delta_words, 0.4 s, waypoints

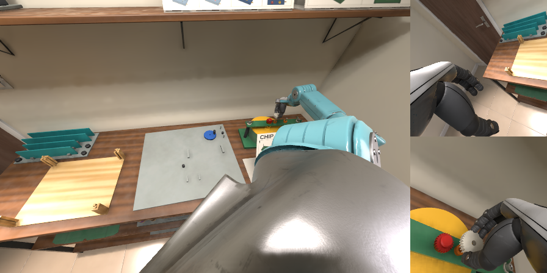R 423 497 629, 0 100 0, 22 0 98, 35, tips 15 18 124, 24 67 126, 6 68 125. L -558 240 -121, 0 100 0, 89 0 -45, 60, tips 15 -9 125, 23 -84 126, 7 -85 126. Base. Head -49 48. Camera 704, 0 74 67, 100 0 0

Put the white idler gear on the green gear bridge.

R down 13 close 15t502516497i499492498m500494498 L right 0 open 1t500500500i500500500m500500500
